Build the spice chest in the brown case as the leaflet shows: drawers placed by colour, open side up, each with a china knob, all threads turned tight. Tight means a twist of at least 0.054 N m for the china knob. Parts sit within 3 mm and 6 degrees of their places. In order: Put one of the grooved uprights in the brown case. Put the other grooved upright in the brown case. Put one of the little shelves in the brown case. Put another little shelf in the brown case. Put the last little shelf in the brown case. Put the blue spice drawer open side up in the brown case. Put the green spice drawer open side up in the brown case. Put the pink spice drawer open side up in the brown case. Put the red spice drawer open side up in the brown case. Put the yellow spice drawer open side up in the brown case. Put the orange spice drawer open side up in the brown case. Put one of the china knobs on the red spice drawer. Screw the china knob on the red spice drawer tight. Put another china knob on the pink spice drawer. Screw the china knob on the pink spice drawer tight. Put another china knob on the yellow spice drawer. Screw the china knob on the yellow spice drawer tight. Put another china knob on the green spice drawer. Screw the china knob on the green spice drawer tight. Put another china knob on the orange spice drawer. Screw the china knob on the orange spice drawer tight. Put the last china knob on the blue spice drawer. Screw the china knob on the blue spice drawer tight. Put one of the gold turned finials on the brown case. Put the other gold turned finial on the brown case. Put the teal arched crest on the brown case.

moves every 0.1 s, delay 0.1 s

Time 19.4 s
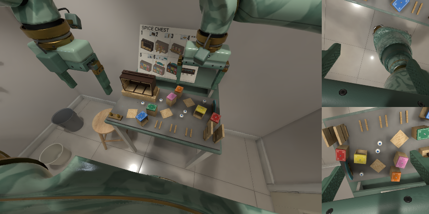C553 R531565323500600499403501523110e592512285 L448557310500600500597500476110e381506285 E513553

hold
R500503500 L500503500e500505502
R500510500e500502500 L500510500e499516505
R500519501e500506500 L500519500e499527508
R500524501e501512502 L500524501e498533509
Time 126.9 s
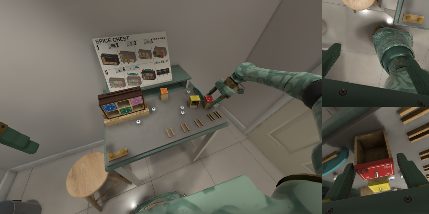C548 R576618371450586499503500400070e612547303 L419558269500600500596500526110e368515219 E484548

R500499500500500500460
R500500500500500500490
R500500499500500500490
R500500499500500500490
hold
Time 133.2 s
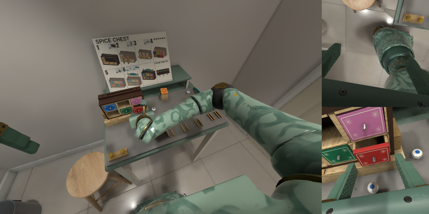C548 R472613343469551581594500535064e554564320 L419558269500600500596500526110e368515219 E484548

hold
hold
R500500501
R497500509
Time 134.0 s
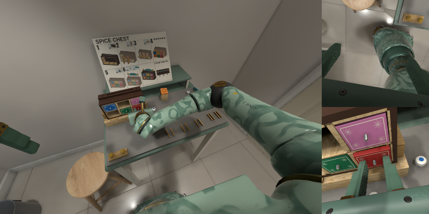C548 R470613348469551581594500535026e553562321 L419559269500600500596500526110e368515219 E484548

hold
hold
hold
R505499491
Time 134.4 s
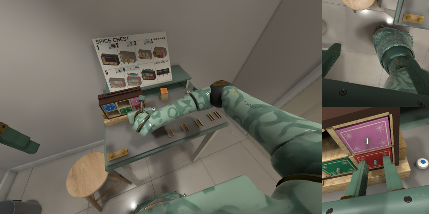C548 R469613349469551580593500536026e553562321 L419558269500600500596500526110e368515219 E484548

R511499483500500500500
R522499488496501499500e518496502
R533497500492502498540
R549495512487503497540
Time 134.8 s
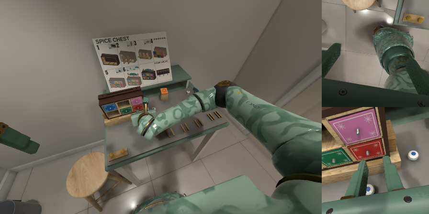C548 R476613345470554579594501535027e557562321 L419559269500600500596500526110e368515219 E484548

R561494518483504496529
R568493521481506496500
R569493521480507496500
R568492521479507496500
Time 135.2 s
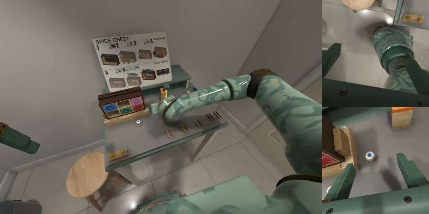C548 R501610352479573565596503528070e579551321 L419559269500600500596500526110e368515219 E484548

R569492521479508496500
R570492521479508496500
R568492521480508495500
R562493519482508495500
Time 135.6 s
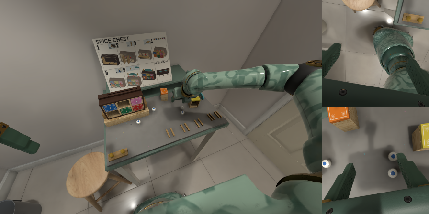C548 R530607361489590542599504516070e600541313 L419559269500600500596500526110e368515219 E484548

R555494517485507496500e513489491
R544495513488505496500
R532495509491504497500
R516497504495503498500
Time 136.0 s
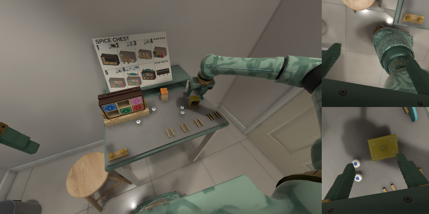C548 R551605367497597524600501507070e606537308 L419558269500600500596500526110e368515219 E484548

hold
R501500500
hold
hold
hold
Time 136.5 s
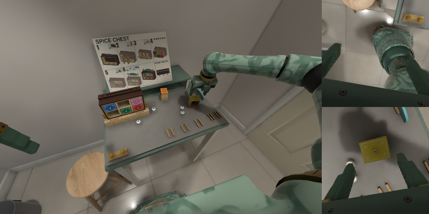C548 R554605368499598521600500505070e607536308 L419558269500600500596500526110e368515219 E484548

R500511502499499500500
R500522504
R501525505
R501521504
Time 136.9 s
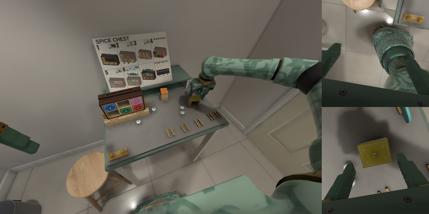C548 R554611369499598520600500506070e605538309 L419558269500600500596500526110e368515219 E484548

R500518503
R499515502500499500500
R500509501
hold
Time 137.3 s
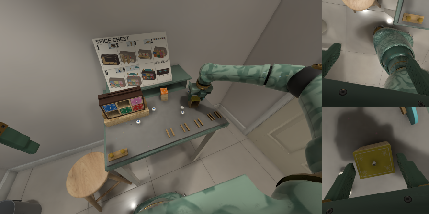C548 R553618371499598520600500506070e603542311 L419558269500600500596500526110e368515219 E484548

hold
R501499500501500500460
R500499500500500500460
R500500500500500500460
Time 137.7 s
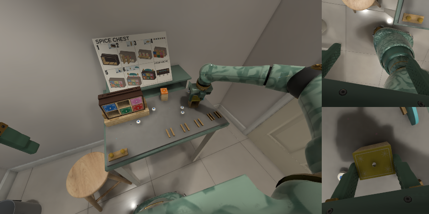C548 R554618371499598520600500506055e603543311 L419558269500600500596500526110e368515219 E484548

R500500500500500500490
R501500499500500500490
R500500499500500500490
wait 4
R499490499500503500500
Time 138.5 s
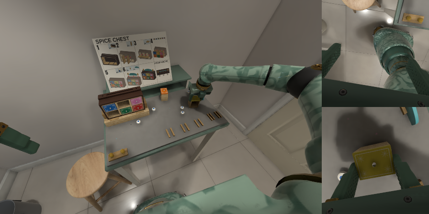C548 R554618371499598520600500506055e603543311 L419558269500600500596500526110e368515219 E484548

R496481496501508502500
R488478490504515506500
R480481484507522509500e509490494
R473485479509527512500e507493495
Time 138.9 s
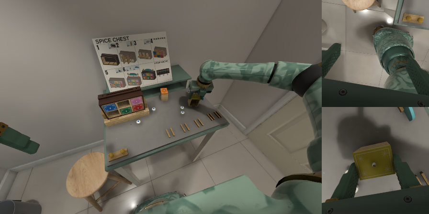C548 R551612369498597523600504495055e605540309 L419558269500600500596500526110e368515219 E484548

R469489477509528514500e504496497
R467491477509528516500
R466493478509528517500
R465494479508528519500
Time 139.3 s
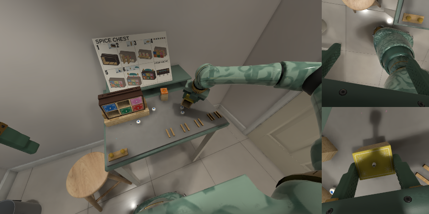C548 R539607360491592538587525458055e607538308 L419558269500600500596500526110e368515219 E484548

R465494479507527520500
R465495479507526521500
R465495480507525523500
R465496481507525524500
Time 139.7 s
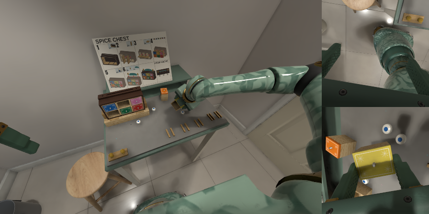C548 R524605351485584553554552434055e602541311 L419558269500600500596500526110e368515219 E484548

R465496482506524525500
R465496482505522525500
R464496482505521526500
R464496483505520527500e465529507
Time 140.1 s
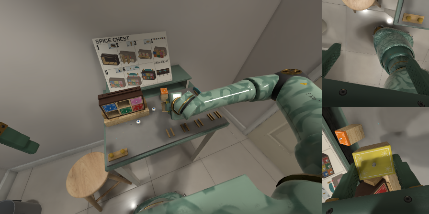C548 R509603343478571566507569428055e592550316 L419558269500600500596500526110e368515219 E484548

R464496483504519529500e464532503
R463497483504518530500e463538499
R462497484504517530500e463542493
R462497485503515530500e463541488
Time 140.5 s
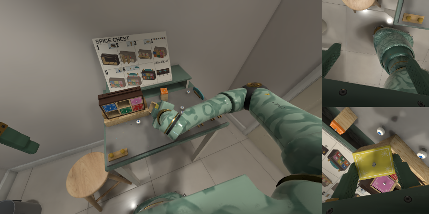C548 R493602336472557578459566437055e576564318 L419558268500600500596500526110e368515219 E484548

R461497485503514531500e463538484
R459497485503512532500e462535482
R457497487502511532500e462529481
R460498491502508530500e466521484
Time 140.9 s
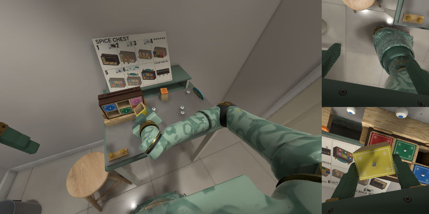C548 R479601331469542585425545451055e560581312 L419558269500600500596500526110e368515219 E484548

R464498494502507528500e470514486
R473498500501504522500
R482498504501502516500
R491500504501501509500
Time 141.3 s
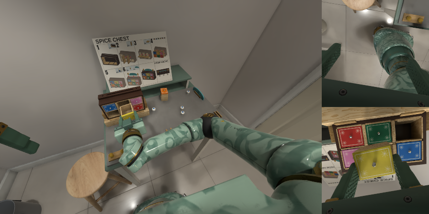C548 R461599328466525591407507464055e547588306 L419558269500600500596500526110e368515219 E484548

R498500502500500503500
hold
hold
R499498502501500500500
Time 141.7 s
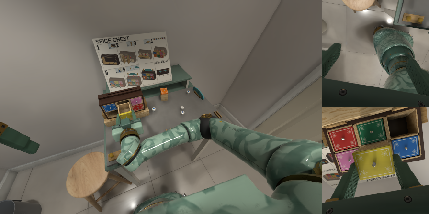C548 R459599329465522591407499464055e546588305 L419558269500600500596500526110e368515219 E484548

R498497505
R497498506
R497499507
R497499507
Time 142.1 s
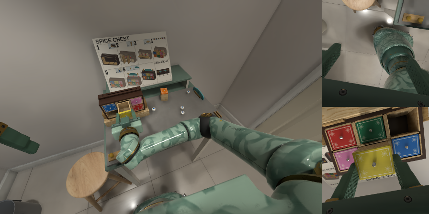C548 R458599331465521591407500464055e546587306 L419558269500600500596500526110e368515219 E484548

R498499506
R499500503
hold
hold
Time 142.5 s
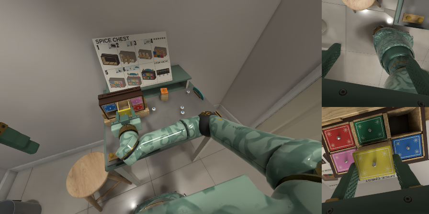C548 R457599333465521591407500464055e545586307 L419558269500600500596500526110e368515219 E484548

hold
R496499510e498491506
R492499521e495486510
R491500524e495485510
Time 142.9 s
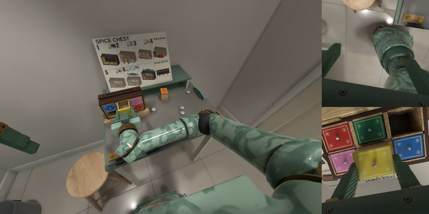C548 R456598336465521591407500464055e545585308 L419558269500600500596500526110e368515219 E484548

R492500521
R495499513
R499499504500499500510
R500499500500499500509
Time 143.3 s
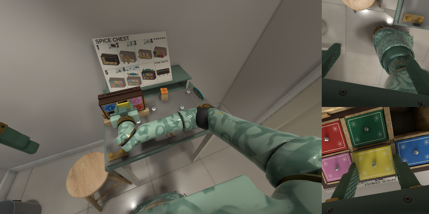C548 R453599344465521591407500464055e543580311 L419558269500600500596500526110e368515219 E484548

hold
hold
R501501497
R505503489
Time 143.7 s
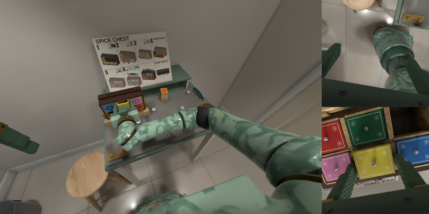C548 R453598344464521591407500464064e543580311 L419558269500600500596500526110e368515219 E484548

R508504482
R506503486
hold
hold
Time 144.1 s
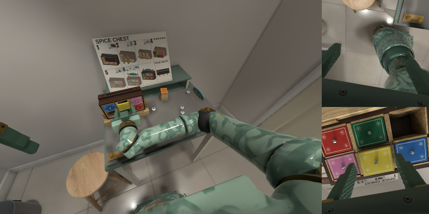C548 R455600339464521591407500464064e544583309 L419558269500600500596500526110e368515219 E484548

R500499500500501500462
R500499499
hold
hold
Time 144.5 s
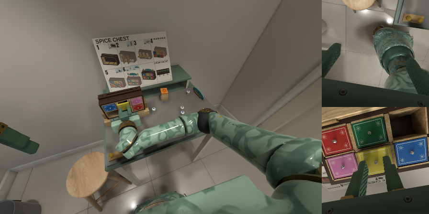C548 R455600338465521591407500464026e544584308 L419558269500600500596500526110e368515219 E484548

R500500501
R497500508
R494499515e496488507
R494499515
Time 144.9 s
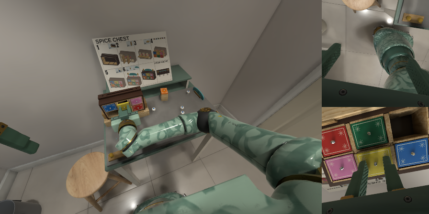C548 R454600341465521591407500464026e544583309 L419558269500600500596500526110e368515219 E484548

R497499510
R499500504
hold
hold
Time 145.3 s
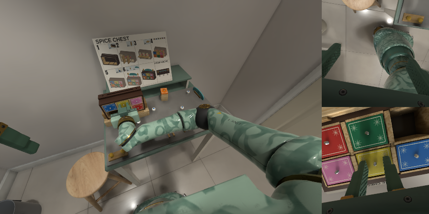C548 R453600344465521591407500464026e542580311 L419558269500600500596500526110e368515219 E484548

hold
R505499491
R512500482
R523501485498500499500
R534502497496501498532e530502504
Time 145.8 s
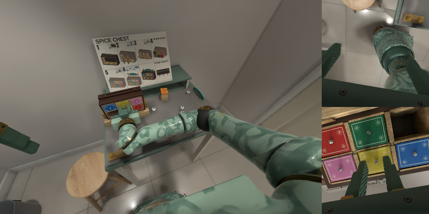C548 R455600340465521591407500464026e544582309 L419558269500600500596500526110e368515219 E484548

R549503511491503497500e543495508
R560504522487505497500e554490509
R563503530484507497500e556483508
R561502536482508496500e552477507
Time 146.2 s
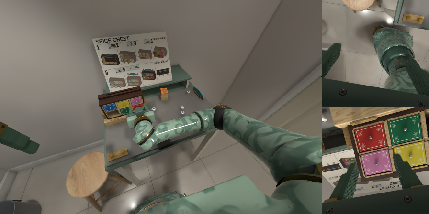C548 R474601343469533589405499467058e562581312 L419558269500600500596500526110e368515219 E484548

R556500542482508496500e544471507
R551500547482508496500e536470506
R541500549484507496500e522473505
R531501547486506496500e510478506
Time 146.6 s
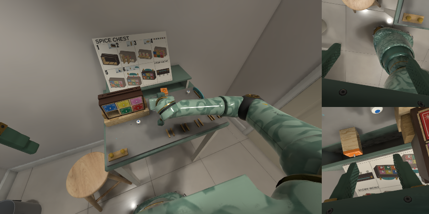C548 R498602361481557580402498479058e581570314 L419558268500600500596500526110e368515219 E484548

R519505538489504496500
R510507527493503497500
R503505514
R501501504499501500500
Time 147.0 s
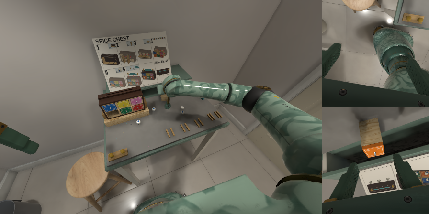C548 R507604377490570571401500485058e582564316 L419558268500600500596500526110e368515219 E484548

hold
hold
R499508508
R498515515500499500500
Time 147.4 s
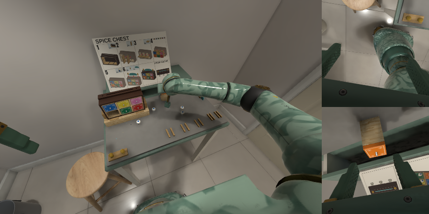C548 R508605378490571570401500486058e582564317 L419558268500600500596500526110e368515219 E484548

R497517516
R498514514
R498513512
R498513512
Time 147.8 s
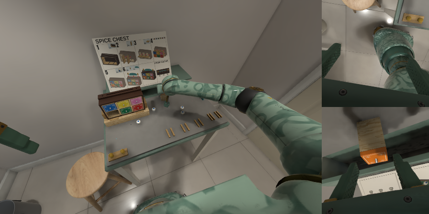C548 R507611385490571570401500485058e578566317 L419558268500600500596500526110e368515219 E484548

R498513512
R498511511
R500507506
R500502502
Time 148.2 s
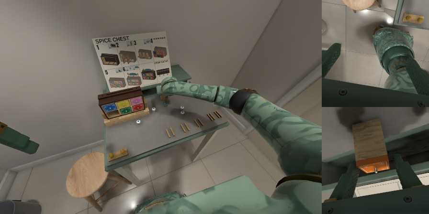C548 R506617390490571570401500485058e574568317 L419558268500600500596500526110e368515219 E484548

hold
hold
R500499499500500500460
R500499499500500500460
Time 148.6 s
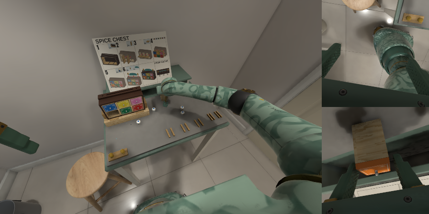C548 R506617391490571570401500485058e574568317 L419558268500600500596500526110e368515219 E484548

R500499500500500500460
R500500500500500500490
R500500499500500500490
R500499499500500500490
hold
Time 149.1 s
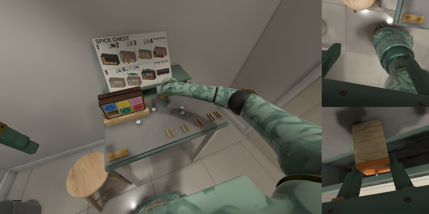C548 R505617391490571570401500485043e574568317 L419558268500600500596500526110e368515219 E484548

hold
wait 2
R501491498
R501484495500502500500e504491502
R503485484500507501500
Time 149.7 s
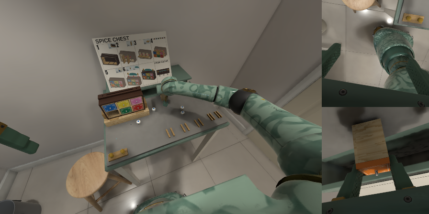C548 R506616391490571570401500485043e574567317 L419558268500600500596500526110e368515219 E484548

R505491472500511500500
R507496462500515499500
R508498459500517499500
R507500465500515499500e495511496
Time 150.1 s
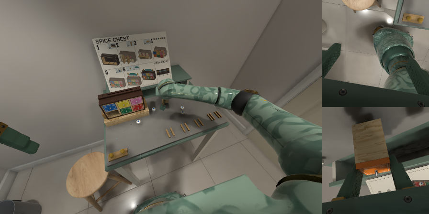C548 R508612378502571571400500503043e576568317 L419558269500600500596500526110e368515219 E484548

R506502474501511499500e495508498
R503502486500507500500
R501501495500503500500
hold
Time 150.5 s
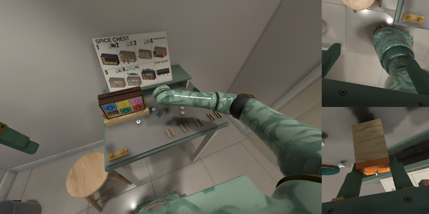C548 R510612369512570570401500516043e575572315 L419558268500600500596500526110e368515219 E484548

hold
R500508500499500500500
R501515500499499500500
R501515500
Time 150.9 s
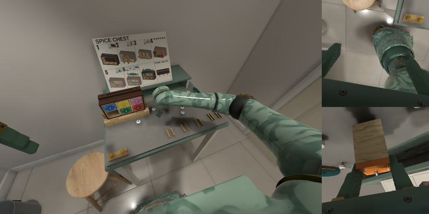C548 R510614369512571569401500517043e574572315 L419558268500600500596500526110e368515219 E484548

R501509500
R500504499
R500502499500500500515
hold
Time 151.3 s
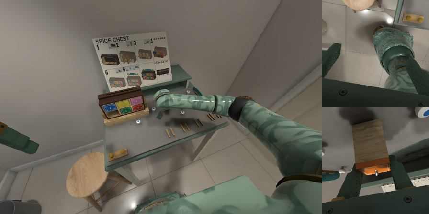C548 R510617369511571570401500516043e574574315 L419558269500600500596500526110e368515219 E484548

hold
hold
hold
hold
R498489490
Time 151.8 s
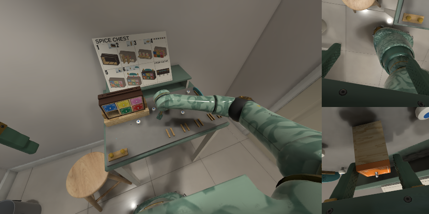C548 R510618369511571570401500516058e574574314 L419558268500600500596500526110e368515219 E484548

R497480481
R497480481499498497500
R498486487497495494500e498493503
R498491492494488488500e498489506
